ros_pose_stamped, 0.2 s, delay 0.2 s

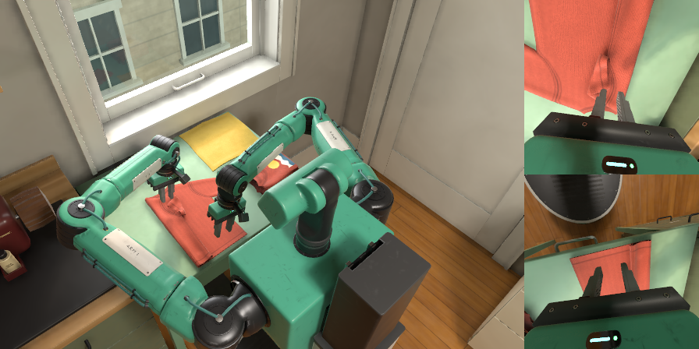R 392 12 833, 0 23 -97, 0 97 23, 35. L 626 73 830, 0 15 -99, 2 99 15, 20. Base. Camera -249 412 1912, 51 -44 -74, -65 -76 1
right_pose: {position: {x: 0.3918, y: 0.0119, z: 0.8330}, orientation: {x: 0.002, y: 0.994, z: 0.114, w: 0.001}}
right_gripper: {position: 0.0350}
left_pose: {position: {x: 0.6258, y: 0.0729, z: 0.8296}, orientation: {x: -0.009, y: -0.997, z: -0.075, w: 0.001}}
left_gripper: {position: 0.0199}
base: {forward: 0.0000, left: 0.0000, turn_left: 0.000}

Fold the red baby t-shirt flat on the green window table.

right_pose: {position: {x: 0.3923, y: -0.0114, z: 0.8333}, orientation: {x: 0.002, y: 0.999, z: 0.052, w: 0.000}}
right_gripper: {position: 0.0300}
left_pose: {position: {x: 0.6276, y: 0.0947, z: 0.8089}, orientation: {x: -0.005, y: -1.000, z: -0.017, w: 0.002}}
left_gripper: {position: 0.0120}
